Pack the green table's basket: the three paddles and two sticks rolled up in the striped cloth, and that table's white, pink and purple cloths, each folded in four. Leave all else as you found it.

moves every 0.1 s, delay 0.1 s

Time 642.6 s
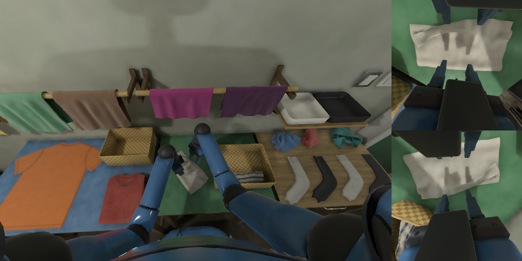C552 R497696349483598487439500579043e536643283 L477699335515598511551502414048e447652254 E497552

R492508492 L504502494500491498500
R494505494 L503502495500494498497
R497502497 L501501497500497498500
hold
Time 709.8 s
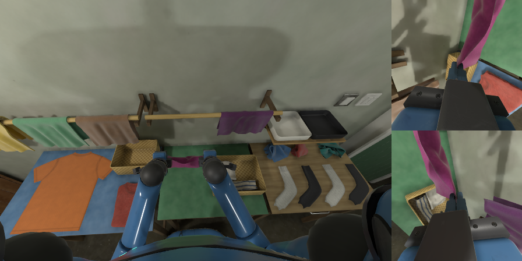C552 R513661337498574567498433574006e554654239 L462661336498574568503568426003e440653229 E497552

hold
R500502500 L500501500
R500507500e499507501 L500507500e500507501
R500514500e499515501 L500514500e500515501
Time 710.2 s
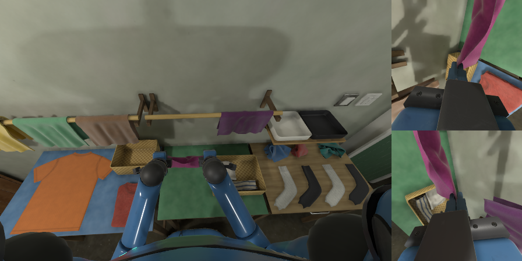C552 R513661337497574567498433574006e554654238 L462661336498574568503568426003e440653229 E497552

R500519500e499520501 L500519500e500520500
R500524500e501521499 L500524500e499520499
R500525500e501521498 L500526500e499520498
R500522500e500520500 L500522500e500520499
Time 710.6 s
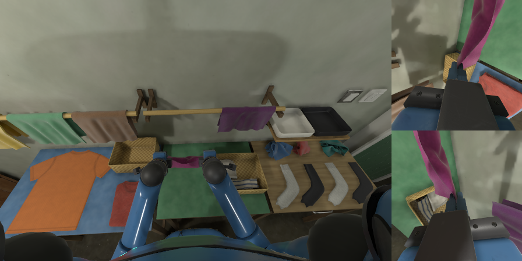C552 R513661337498574567498433574006e554655238 L462661336498574568503568426003e440654228 E497552

R500519500e500520501 L500519499e500520501
R500520500e500520500 L500520499e500520500
R500520500e500520500 L500520500e500520500
R500519500e499520501 L500519500e500520501
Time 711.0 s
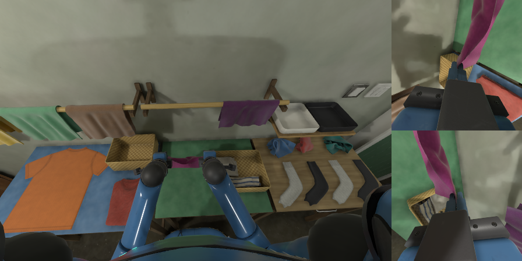C552 R513662337498574567498433574006e554655238 L462662336498574568503568426003e439654228 E497552

R500519500e500520501 L500520500e500520501
R500519500e500520501 L500519500e500520501
R500519500e500520500 L500519500e500520501
R500517500e499520501 L500517500e501520502
